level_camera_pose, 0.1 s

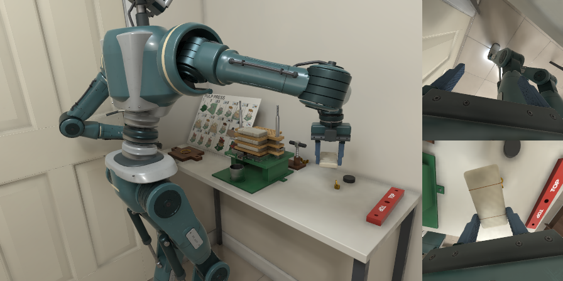R 356 349 816, 1 100 -1, 93 -1 -37, 54. L -299 524 1143, 4 99 -10, 83 -9 -55, 110. Base. Camera 1239, -2 30 95, 100 7 0
R589587454501600499593499463054 L425631536504599490583491445110 B500500500

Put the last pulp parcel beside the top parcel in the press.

R577581455500600499599500485051 L425631536505599490583491445110
